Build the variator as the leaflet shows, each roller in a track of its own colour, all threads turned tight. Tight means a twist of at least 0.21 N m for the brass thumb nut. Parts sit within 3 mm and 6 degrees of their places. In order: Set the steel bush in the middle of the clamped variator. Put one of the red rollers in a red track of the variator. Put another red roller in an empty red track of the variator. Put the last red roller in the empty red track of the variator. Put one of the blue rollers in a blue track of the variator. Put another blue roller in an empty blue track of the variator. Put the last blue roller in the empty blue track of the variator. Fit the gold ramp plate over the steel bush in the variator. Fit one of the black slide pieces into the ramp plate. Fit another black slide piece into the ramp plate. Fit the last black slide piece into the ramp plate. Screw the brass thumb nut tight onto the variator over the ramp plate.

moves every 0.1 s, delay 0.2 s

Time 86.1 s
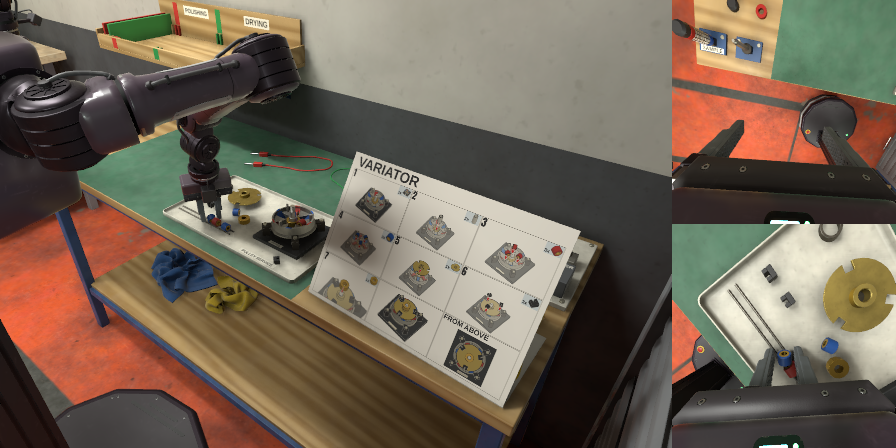C534 R420666494493598517593500537027e470558437 L299603545500600500586500449110e259519482

hold
hold
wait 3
R499496500
R498494500499498499500
R495494501494489496500
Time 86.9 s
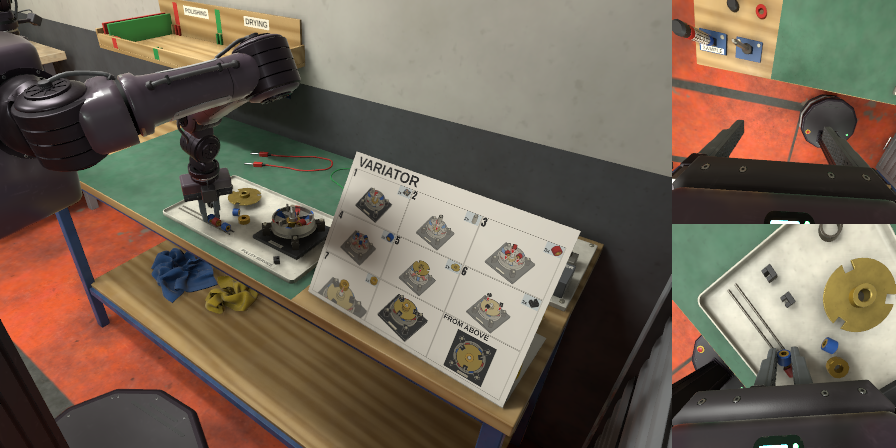C534 R420666494493598517593500537019e470558437 L299603545500600500586500449110e259519482

R492495502488480494500
R490497504485473490500
R490499505485471488500
R492501504488476489500
R495501502492484492500
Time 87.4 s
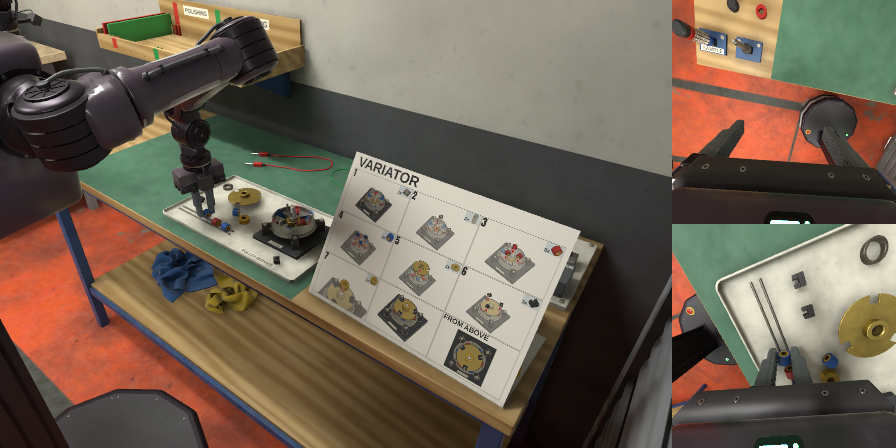C534 R416664496503600498575499566019e459554449 L299603545500600500586500449110e259519482

R498503500497492496500
R500505498499497499500e491501506
R501505498
R501503499
R500502499
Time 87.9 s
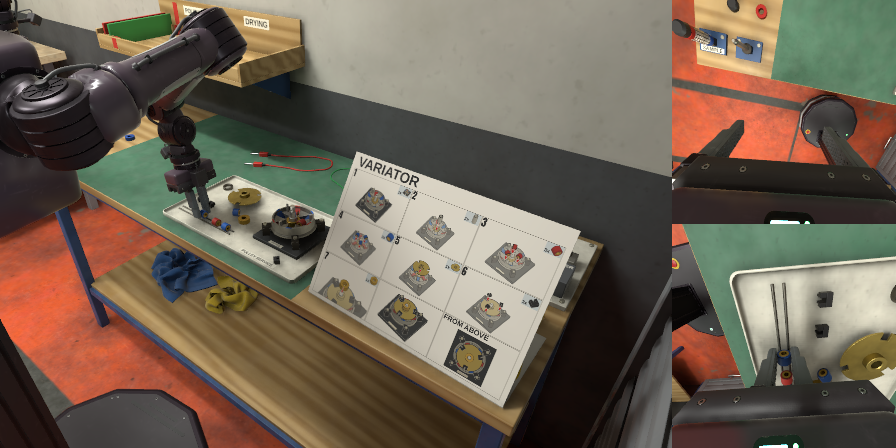C534 R414666497515598489560500580019e445553460 L299603545500600500586500449110e259519482

hold
hold
hold
hold
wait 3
R501500498500500500510
